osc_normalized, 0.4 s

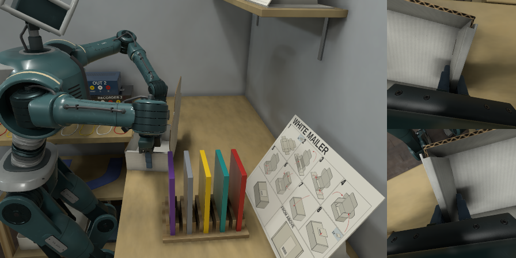R 351 -49 31, 3 3 -100, 27 96 4, 22. L 410 173 29, 1 -1 -100, 26 97 -1, 9. Base. Camera 294 -1061 664, 19 88 -44, 98 -20 2

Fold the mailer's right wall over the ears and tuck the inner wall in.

[-0.006, -0.022, 0.041, -0.006, 0.010, 0.011, 0.87, 0.000, 0.000, 0.000, 0.000, 0.000, 0.000, 0.87, 0.000, 0.000, 0.000]
